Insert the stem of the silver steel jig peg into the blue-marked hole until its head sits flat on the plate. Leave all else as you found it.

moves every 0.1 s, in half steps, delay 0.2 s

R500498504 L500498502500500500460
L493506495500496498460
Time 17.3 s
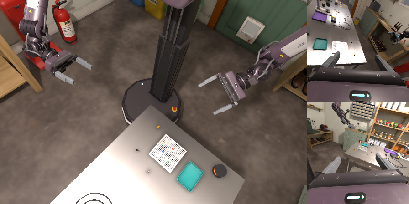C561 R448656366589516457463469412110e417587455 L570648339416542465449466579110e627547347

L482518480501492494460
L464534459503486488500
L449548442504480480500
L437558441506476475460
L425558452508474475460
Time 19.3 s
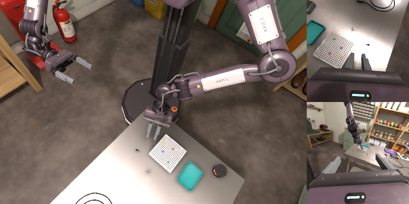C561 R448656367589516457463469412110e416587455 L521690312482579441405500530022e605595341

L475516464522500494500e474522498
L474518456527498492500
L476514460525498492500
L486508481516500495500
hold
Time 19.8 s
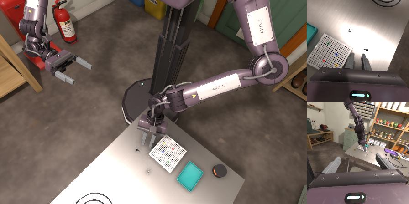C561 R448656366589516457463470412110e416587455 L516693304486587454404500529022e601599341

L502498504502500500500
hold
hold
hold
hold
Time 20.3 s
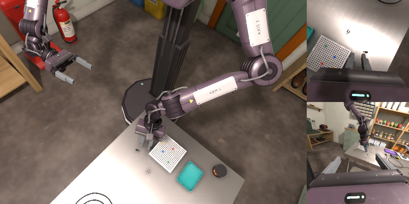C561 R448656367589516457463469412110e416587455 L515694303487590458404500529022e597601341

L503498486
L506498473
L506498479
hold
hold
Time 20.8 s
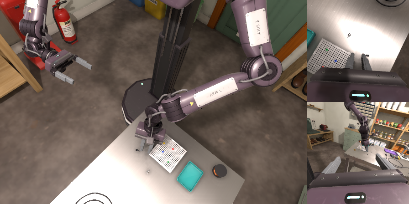C561 R448656367589516457463470412110e416587455 L515694299488590458404500529022e597601340

hold
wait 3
L502498504
hold
hold
L500498502
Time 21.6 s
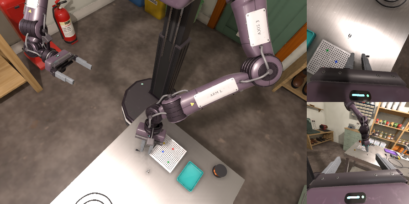C561 R448656366589516457463470412110e416587455 L515694299487590458404500529022e597600340

hold
L502498502502500500500
L505502506508500497500
L507502507510500497500
hold
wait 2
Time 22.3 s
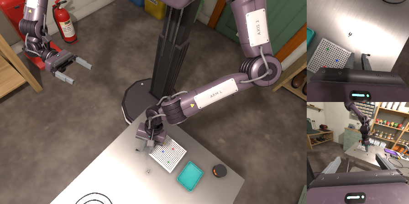C561 R448656366589516457463470412110e416587455 L516694300489592463404500529022e596601340

L501494488494510503500
L501490470490522505500
L505488447485536507500
L506490433481546510500
L506500431481544510500
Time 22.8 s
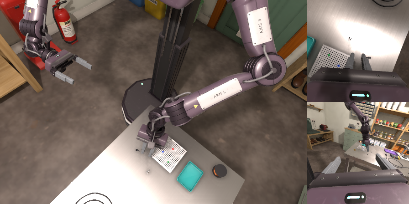C561 R448656367589516457463469412110e416587455 L516693295482590460408499540022e598599339

L504508437485536509500
L502512458491524507500
L502510476494512505500
L501506492
hold
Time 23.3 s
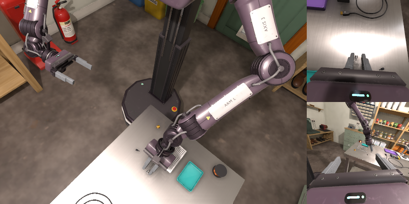C561 R448656366589516457463470412110e416587455 L517695279462582458426500567022e600594338

hold
hold
L500502502
L500506500
L500510500500498500500
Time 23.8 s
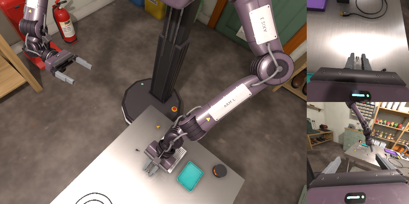C561 R448656367589516457463469412110e416587455 L517696278461582457426500567022e600595338

L500512502
L500512504500498500500
L500508502
hold
L500498502
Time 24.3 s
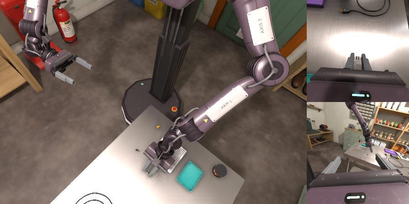C561 R448656366589516457463470412110e416587455 L517699278462582457425500566022e598597338

L500496502500500500478
hold
hold
hold
hold
hold
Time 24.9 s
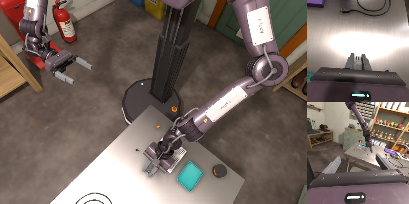C561 R448656366589516457463470412110e416587455 L517699278462582457425500566019e598597338

hold
hold
R514496495500500498460 L502486502
R529492483501500494460 L502470504498500502500
R552486471503500490460 L501448510495508507500
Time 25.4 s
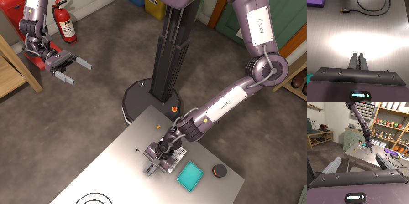C561 R448656366589516457463470412110e416587455 L517699278462582457425500566008e598597338

R569480462503502486500 L500428518491518513500
R578478455503502484500e520524474 L499410528486528521500
R580478453505502484460 L498400540480538528500
R578478453505502484460 L496396549477546532500
R576480453505502484460 L497398553477548536500
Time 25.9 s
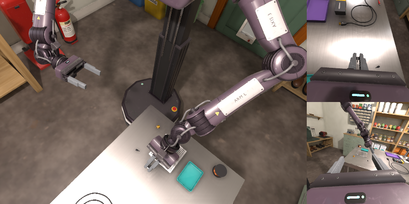C561 R462653357590507457459476412080e419591451 L517684281450575457434498575008e608587338

R576478453502502482471 L497408554481548540500
R578478453502502482500 L497418556486550543500
R578480453505502484500 L497426558488550545500
R576478451505502484500 L501430560492550545500
R576478453505502484500 L504434564496552547500
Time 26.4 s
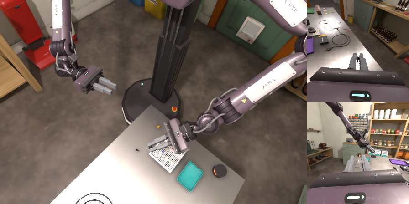C561 R484647343590494456456486411022e428600443 L516658295413544477473498596008e620571341

R576480455505502484500 L506436564500552546500
R572478455503502486500 L508440564506550546500
R571480460503502488500 L510442563510550545500
R561482466501502492500 L511450557510546539500
R552484473501502494500 L510460547509538531500
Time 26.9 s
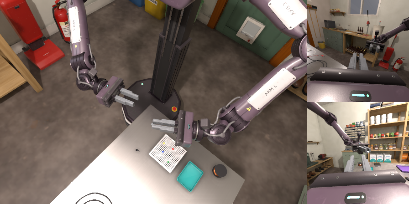C561 R505642329587482455453497412022e441607432 L517640311402503520520498598008e619576342

R537488483 L507476532506524520500
R523492492 L503488516503510510500
R512494499 L501494508
hold
hold
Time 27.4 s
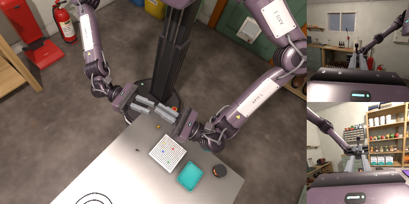C561 R517639322586478453452501412022e450608426 L520631320414479546547500588008e615587344

hold
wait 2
R499498506
R499496506 L498496504
hold
hold
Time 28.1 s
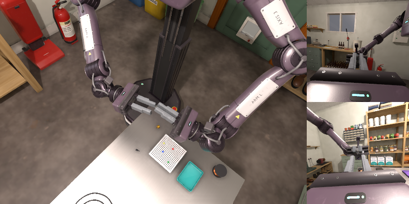C561 R518638321586478453452500412022e450608426 L520631321414478546547500588008e615587344

hold
R502498502
R508496501
R514494499
R516492497
R514494497
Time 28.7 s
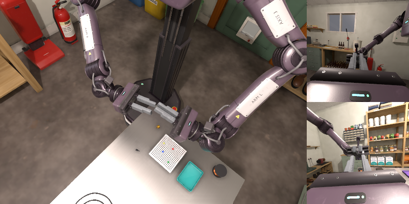C561 R518638321586478453452500412022e450608426 L520631321414478546547500588008e615587344

R510496499
R504496502
hold
hold
R500498504498500500478
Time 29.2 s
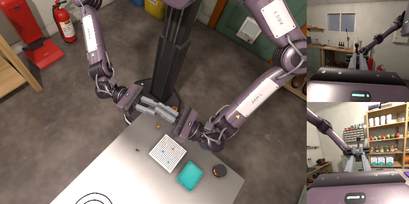C561 R522637320586478453452500412022e452608424 L520631321414478546547500588008e615587344

hold
R500498504500500500500
hold
hold
hold
hold
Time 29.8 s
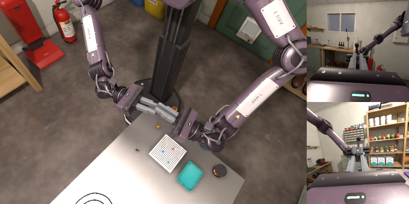C561 R522637320586478453452500412008e452608424 L520631321414478546547500588008e615587344

hold
L498498502498500500513
hold
hold
L500498504500500500500
hold
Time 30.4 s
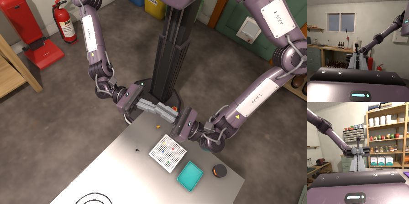C561 R521637320586478453452500412002e452608424 L520631321414478547548500588008e615587343

hold
R498498504502500504500 L498498504497500494500
R498498504505500510500 L498494504493500485500
R498498504508500517500 L500490502486500473500
R498500504512500525500 L502490500479500464500
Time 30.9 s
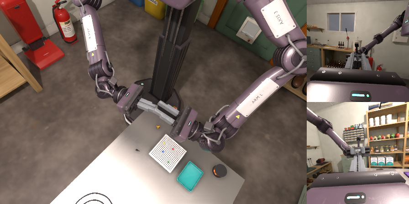C561 R522637320586479453452500412002e451608424 L520631321414480547548500588021e615586343

R494500505517500533500e460464498 L504490500474500456500
R495498507519500536500 L508494503473500450500
R497498508521500538500 L510496503473500448500
R497500508521500538500 L510496501471500446500
R494500505520498538500 L512498499471502444500
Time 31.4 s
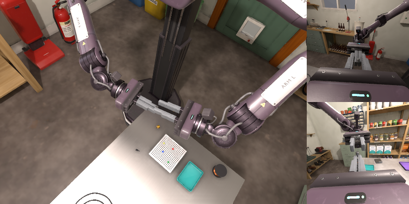C561 R521637320587507452452500412002e441600425 L520629320414519546547500588021e622561341

R496498504515498531500 L510502499478502454500
R498498504512500521500 L508502499483500467500
R498498504507500511500 L504500502490500481500
hold
hold
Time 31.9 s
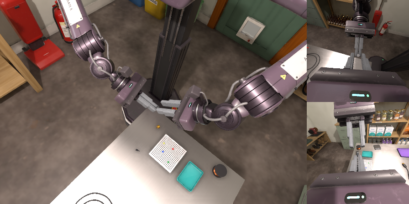C561 R520638321580541456452500412002e435587420 L523629319432563537547500588021e624556343

hold
L497500506
L493504509
L489508511
L487510511
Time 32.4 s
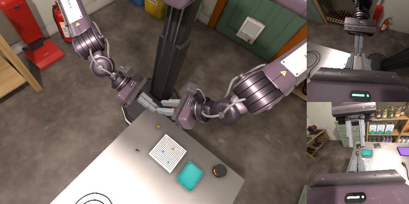C561 R520637321580543457453500412002e435586419 L522630319434566536548500588021e624556343

L489508511
L493506509
hold
L498500504
L500498504500500500478
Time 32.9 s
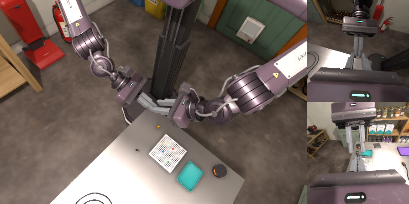C561 R520637321580542457453500412002e435586419 L520632321434566536548500588021e623558342

L500498504
hold
hold
hold
hold
hold
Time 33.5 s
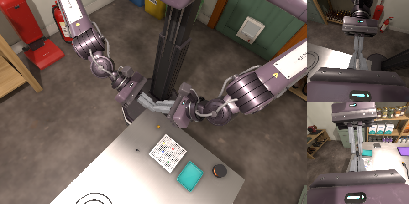C561 R520637321580542457453500412002e435586419 L520632321434566536548500588008e623558342

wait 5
R500498502500500500517
hold
hold
R498498504
hold
hold
R497496506 L502496504
R491494509 L504494502
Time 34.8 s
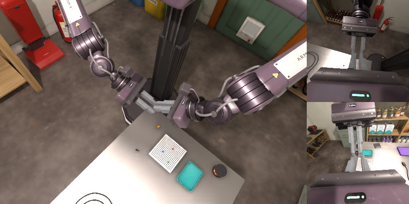C561 R520637321580542457453500412019e435586419 L520632321434566536548500588008e623558342

R481488514 L508498497500494500500
R472482519500502500500 L511510491500484498500
R464480525500506502500 L515530485501468494500
R460480530502510504500 L514554479501450490500
R463484531505518506500 L514572477503438490500
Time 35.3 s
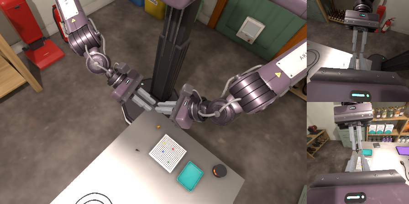C561 R516635323579543457452500412019e431585422 L521633320432566533543499590008e624556343

R469490531509526507500 L516578473503434490500
R475494530511532509500 L517578470503434488500
R477494530511534511500 L520578472503434488500
R477498530511536511500 L520580474501432488500
R477498532511538511500 L522580474501432488500
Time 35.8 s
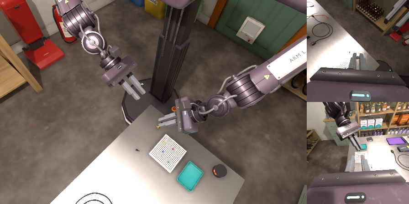C561 R506632331566550445435502424019e423584434 L525652312431573497489494599008e626555345

R479498530511536509500 L522580476503432488500
R480498526509530509500 L524580476503432488500
R486498521507522507500 L522578478503438488500
R491498513505514506500 L518576478503444488500
R495498509502508502500 L513568483501458490500
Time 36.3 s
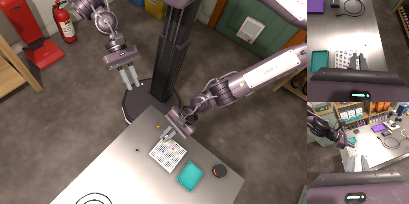C561 R500632338540562433414501449019e419583440 L531674305454580462432496573008e620567340

L503554488499478494500
R498498504500500500500 L499536492500492498500
R500498504 L500520498
L500508502
hold
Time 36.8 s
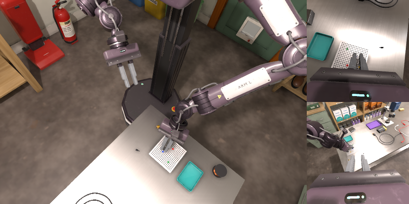C561 R499631340534564431410500456019e419583440 L534691300473583451412500548008e611580337

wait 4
L498498502
hold
hold
L500498502
hold
L500498502
L500502500
L502506500
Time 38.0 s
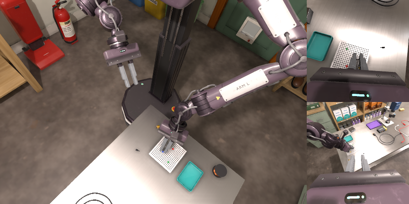C561 R499631340534564431411500455019e419583440 L534692299473583451412500548008e610581337

hold
L500500502
hold
hold
L500498502
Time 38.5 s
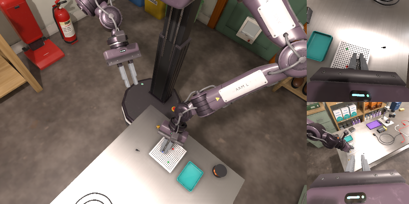C561 R499631340534564431411500455019e419583440 L534693299473583451412500548008e610581337

L500500502
hold
L500502502
hold
L500502504
hold
L498502504
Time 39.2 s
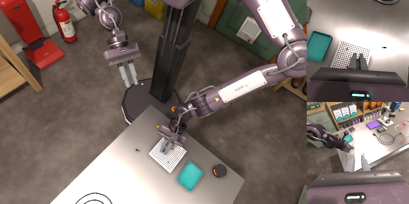C561 R499631340534564431411500455019e419583440 L534694299473583451412500548008e609582337

L500504502
L500506504
L500506504
L500506504
L500506502
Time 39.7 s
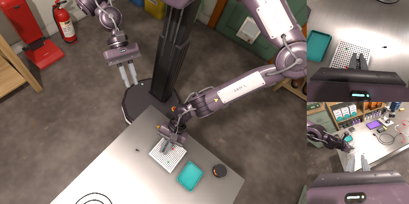C561 R499631340534564431411500455019e419583440 L534696299473583451412500548008e609583337

hold
hold
hold
hold
L500498502500500500500
hold
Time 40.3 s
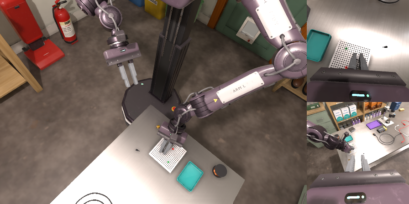C561 R499631340534564431411500455019e419583440 L534696299473583451412500548008e608584337

hold
hold
L500498502500500500516
hold
hold
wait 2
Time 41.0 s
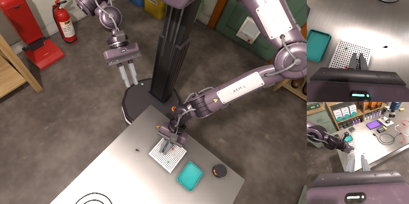C561 R499631340534564431411500455019e419583440 L534696299473583451412500548008e608583337

hold
hold
L500492504
L500482504500500500509
L491462511
L478446524
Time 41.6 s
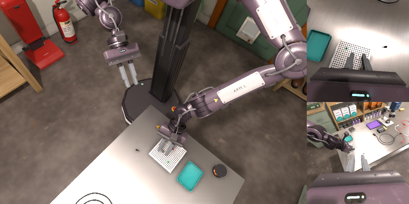C561 R499631340534564431411500455019e419583440 L534695299473583451412500548024e609583337

L463434539
L450430553
L454440546
L467458533
L482478520
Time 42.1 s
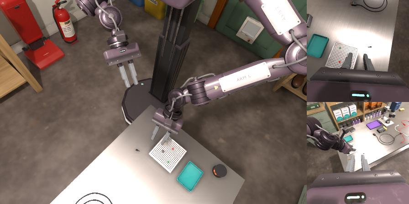C561 R499631340534564431411500455019e419583440 L525680308473583451412500548033e611578336

L495492509
hold
hold
hold
hold
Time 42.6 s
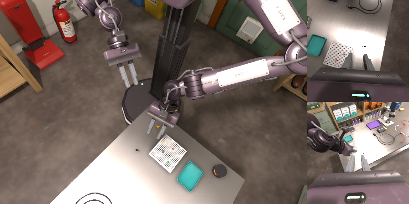C561 R499631340534564431411500455019e419583440 L522676311473583452412500548033e610578336

hold
L500500504
hold
hold
hold
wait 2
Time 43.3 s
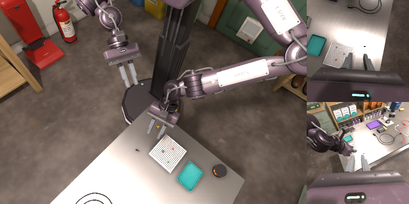C561 R499631340534564431411500455019e419583440 L522676311473583452412500548033e610578336

hold
hold
hold
hold
hold
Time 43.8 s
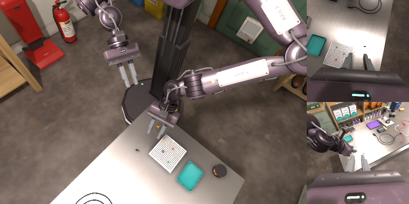C561 R499631340534564431411500455019e419583440 L522676311473583452412500548033e610578336

done
